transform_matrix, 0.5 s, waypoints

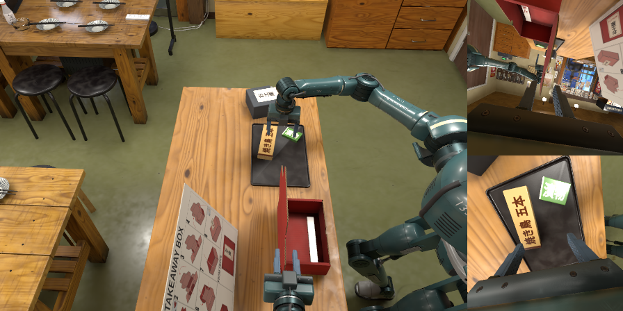R 538 -380 961, -1 0 -100, -99 14 1, 85. L 579 165 1085, -6 -97 -24, 100 -6 0, 32. Base. Camera 703 553 1940, 1 -64 -77, -100 -1 0
right matrix: -0.143 -0.990 -0.013 0.538 -0.990 0.143 0.000 -0.380 0.002 0.013 -1.000 0.961; gripper: 0.085
left matrix: 0.012 0.998 -0.058 0.579 0.242 -0.060 -0.968 0.165 -0.970 -0.003 -0.242 1.085; gripper: 0.032
base: 0.000 0.000 0.000

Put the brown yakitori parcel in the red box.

right matrix: -0.178 -0.984 -0.007 0.582 -0.984 0.178 -0.006 -0.416 0.007 0.006 -1.000 0.962
left matrix: 0.012 0.998 -0.059 0.579 0.242 -0.060 -0.968 0.165 -0.970 -0.003 -0.242 1.085
